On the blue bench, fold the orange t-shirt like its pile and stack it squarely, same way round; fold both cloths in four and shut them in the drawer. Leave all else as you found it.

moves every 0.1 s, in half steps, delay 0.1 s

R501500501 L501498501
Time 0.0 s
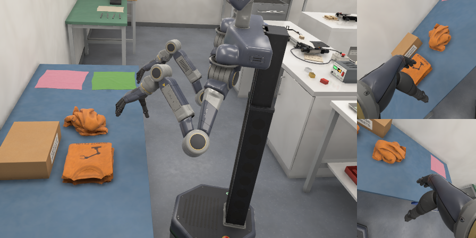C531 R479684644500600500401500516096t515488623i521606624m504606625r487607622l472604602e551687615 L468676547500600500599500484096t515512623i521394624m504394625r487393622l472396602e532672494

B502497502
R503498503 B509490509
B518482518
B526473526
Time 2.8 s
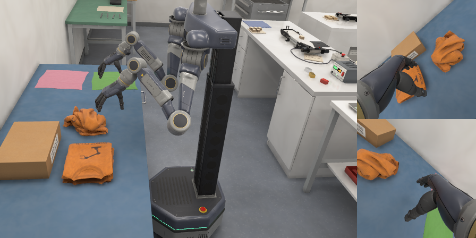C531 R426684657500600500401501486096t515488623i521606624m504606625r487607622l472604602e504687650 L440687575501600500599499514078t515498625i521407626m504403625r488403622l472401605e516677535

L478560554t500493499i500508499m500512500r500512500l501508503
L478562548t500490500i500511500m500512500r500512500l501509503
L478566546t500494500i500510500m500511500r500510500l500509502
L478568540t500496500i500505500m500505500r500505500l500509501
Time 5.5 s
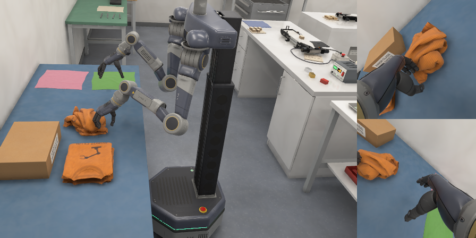C531 R426684657500600500401500486096t515488623i521606624m504606625r487607622l472604602e504687651 L429721593500600500599500514044t515483624i521424625m504424625r488423622l472421609e515687548

L501510501
L500510500
L500510500
L501510501
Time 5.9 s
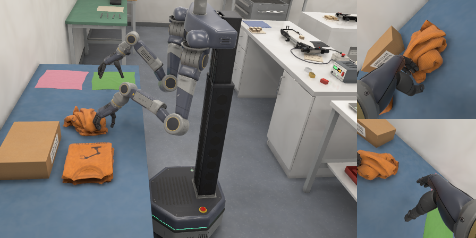C531 R426684657500600500401500486096t515488623i521606624m504606625r487607622l472604602e504687651 L429723593500600500599500514044t515483624i521424625m504424625r488423622l472421609e516687548

L501510501
L501510501
L501510501
L501510501
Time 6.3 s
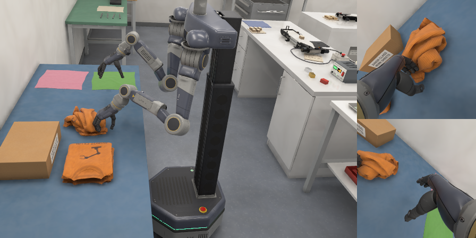C531 R426684657500600500401500486096t515488623i521606624m504606625r487607622l472604602e504687651 L429726593500600500599500514043t515483624i521424625m504424625r488423622l472421609e517688549

L501512501
L500512500e499498496
L503496500e499498499
hold
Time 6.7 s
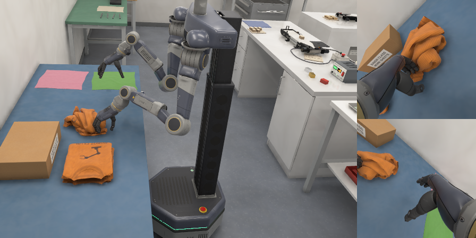C531 R427684657500600500401500486096t515488623i521606624m504606625r487607622l472604602e504687651 L428727593499600500599501514043t515483624i521425625m504424625r488423622l472421609e517688549

L501500501i500499500
Li500499500
hold
hold
Li500499501
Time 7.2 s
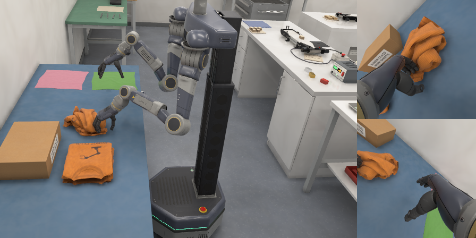C531 R426684657500600500401500486096t515488623i521606624m504606625r487607622l472604602e504687651 L428727593500600500599500514044t515482624i521424626m504424625r488423622l472421609e517688549

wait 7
Li500498499
L501502501
L501504501
hold
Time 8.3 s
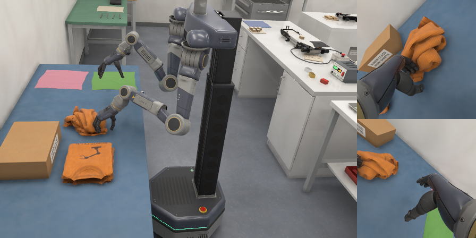C531 R426684657500600500401500486096t515488623i521606624m504606625r487607622l472604602e504687651 L428727593500600500599500514044t515482624i521424625m504424625r488423622l472421609e517688549

L503502500
L503504500
L501504501t500499500r500505500l500504500
Lt500491499i500503500m500502500
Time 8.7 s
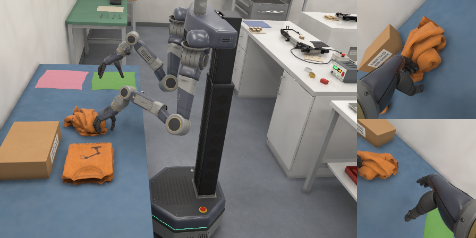C531 R426684657500600500401500486096t515488623i521606624m504606625r487607622l472604602e504687651 L428727593500600500599500514044t515482624i521424625m504424625r488424622l472422609e517688549

Lt500498500i500501501r500502500l500502500
Lt500493499i500502500r500502500l500502500
L503504500t501484496i500509499m500505499r500503500l500503500
Lt500499500i500501500m500501500r500502500l500502500
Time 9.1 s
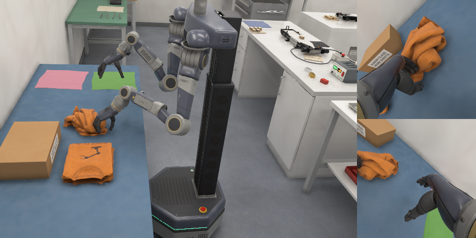C531 R426684657500600500401500486096t515488623i521606624m504606625r487607622l472604602e504687651 L428727593499600500599501514032t515473623i521426625m504426625r488428622l472426609e517688549

Lt501494499i500505500m500503500r500502500l500503500
L503506503t500506502i500498501m500499501l500501500
Lt500497500i500502500m500501500r500502500l500502500
Lt500491498i500505499m500503499r500502500l500502500
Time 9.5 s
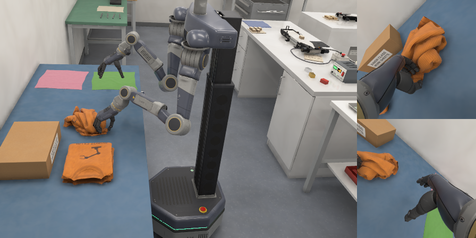C531 R426684657500600500401500486096t515488623i521606624m504606625r487607622l472604602e504687651 L428727593499600500599501514028t516472623i521429625m504428625r488430622l472428609e517688549

Lt501482494i500510498m500506498r500502500
Lt502477491i500514497m500507498r500502500l500502500
Lt503474488i499517496m500509498r500502500l500502500
Lt502482492r500503500l500503500
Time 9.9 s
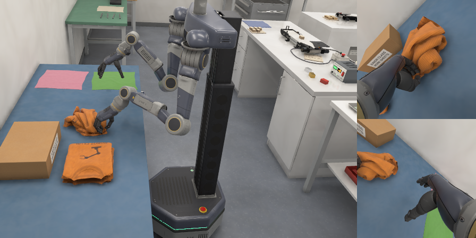C531 R426684657500600500401500486096t515488623i521606624m504606625r487607622l472604602e504687651 L428728593500600500599500514000t516452617i521438623m504435623r488433622l472431609e517688549

L504504501t502489495m500505499r500504500l500504500
Lt502493498i500510498m500503500r500505500l500505500
Lt501500501i500507499m500502501
Lt500504503i500504500m500501501r500503500l500503500
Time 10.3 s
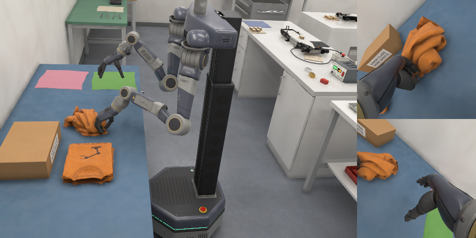C531 R426684657500600500401500486096t515488623i521606624m504606625r487607622l472604602e504687651 L428728593499600500599500514000t516451618i521438624m504438624r488438622l472436609e517688549

L501506501i500504499r500503500l500503500
Lt500505503i500502500
Lt501497500i500505499m500502500
Lt502488495i500509498m500504499r500501500
Lt503477488i500515495m500507498r500501500l501501500
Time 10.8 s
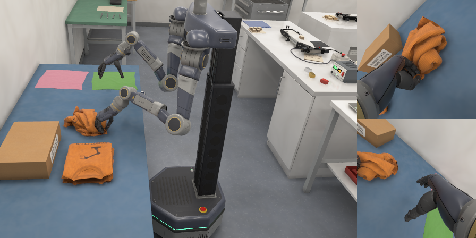C531 R426684657500600500401500486096t515488623i521606624m504606625r487607622l472604602e504687651 L428728593499600500599501514000t516455621i521440624m504440624r488441622l472439609e517688549

L504506501t504474485i499517493m500508497r500502500l501502500
Lt504474484i499519492m500508497
Lt504474484r500502500l500502500
Lt505474484i499520492m501508497
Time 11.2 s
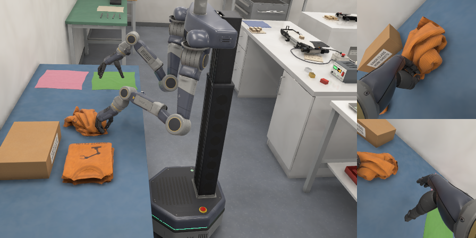C531 R426684657500600500401500486096t515488623i521606624m504606625r487607622l472604602e504687651 L428728593499600500599501514000t516452620i522440624m504442624r488443622l473441609e517688549

Lt504474484r500502500l500502500
hold
Lt504473484m500508497
Li498521492
Lm500509496
Lt505473483i498522491m501509496r500501500l500501500
L503506503499502499500t505472483m501509496
Lm501509496
